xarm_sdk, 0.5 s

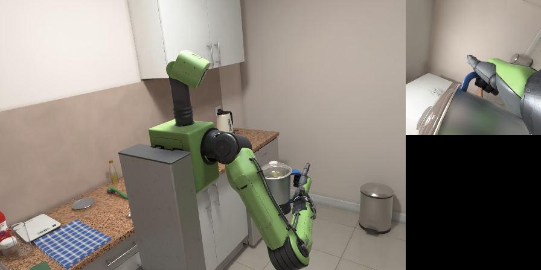R 440 -204 1148, 42 86 29, 90 -43 -3, 0, tips 65 95 79, 22 40 62, 5 41 57, -12 44 54. Base. Camera -674 -672 1703, 74 61 -29, 61 -79 -11
arm.set_servo_cartesian([439.8, -203.9, 1148.3, -5.3, -72.9, -110.2])
arm.set_gripper_position(0)
arm.move_thumb(65.4, 95.3, 78.7)
arm.move_index(22.2, 39.6, 62.2)
arm.move_middle(4.6, 40.9, 56.6)
arm.move_ring(-12.3, 44.0, 53.6)
base.move(0.0, 0.0, 0.0)

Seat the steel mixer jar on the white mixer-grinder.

arm.set_servo_cartesian([439.9, -202.3, 1150.1, -7.8, -72.9, -107.8])
arm.move_thumb(64.6, 95.9, 79.6)
arm.move_index(23.2, 42.7, 56.4)
arm.move_middle(4.8, 44.6, 53.6)
arm.move_ring(-12.3, 46.3, 50.1)
base.move(0.0, 0.0, -4.3)
